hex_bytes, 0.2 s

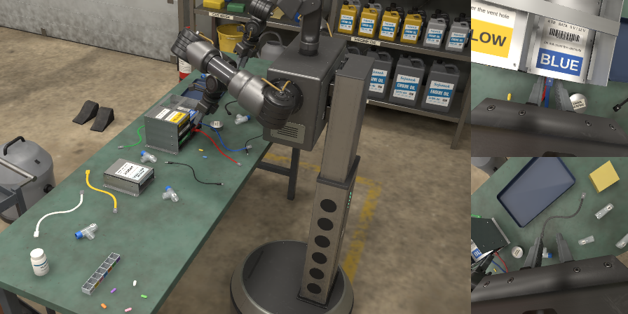R 44 927 2024, -28 94 19, 69 6 72, 27. L -124 1061 1779, -39 90 18, 41 0 91, 22. Base. Camera 1142, 2 57 82, 100 -3 0

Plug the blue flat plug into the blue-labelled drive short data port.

800800800800800800C13800800800800800800C17800800800
